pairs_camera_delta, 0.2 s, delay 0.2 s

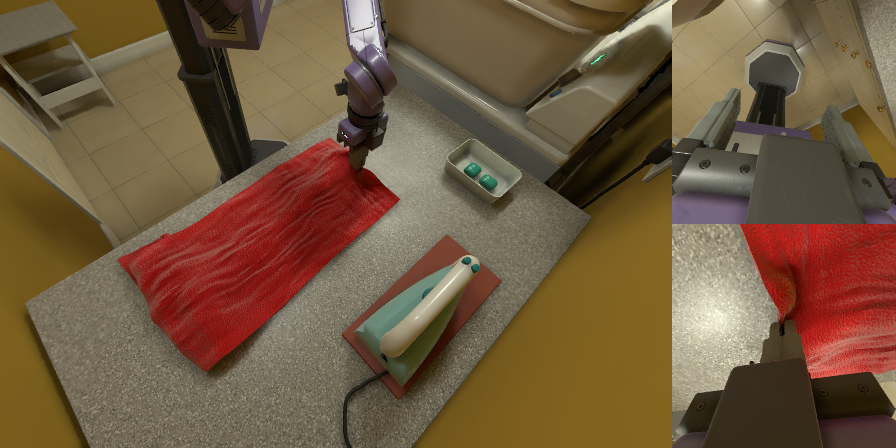R 49 -144 710, -5 49 87, -76 55 -35, 4. L 38 -700 713, -5 49 87, -5 87 -49, 94. Camera 586, 5 -49 -87

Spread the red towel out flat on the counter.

R: position x=+56 y=-63 z=+39 rotation rx=+0.1 ry=-0.8 rz=-1.4 grip=-2 | L: position x=+0 y=-1 z=+0 rotation rx=-0.1 ry=+0.0 rz=+0.0
